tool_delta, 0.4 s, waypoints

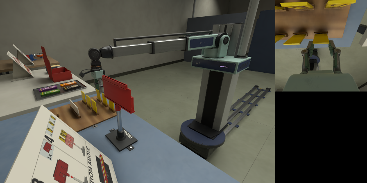R -259 341 855, 0 100 0, -63 0 77, 47. Camera 419, -1 39 92, 100 3 0

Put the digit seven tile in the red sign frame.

R500500487500500500490
